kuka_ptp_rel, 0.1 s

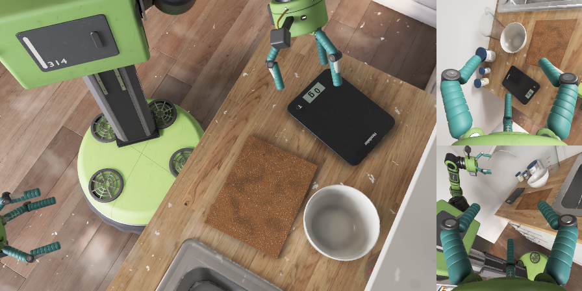R joints 26 33 -5 110 -61 81 -42, 419 -93 247, -5 100 -7, 99 5 -12, 102. L joints 65 125 -28 139 -75 69 20, 336 397 332, 68 13 -73, -6 -97 -23, 102. Torso joints 773. Camera 646 141 996, -34 9 -94, 27 96 0

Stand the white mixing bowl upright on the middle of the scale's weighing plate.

L: PTP_REL {A1 -3.06, A2 -3.25, A3 1.69, A4 -0.65, A5 -2.04, A6 -0.38, A7 1.28}
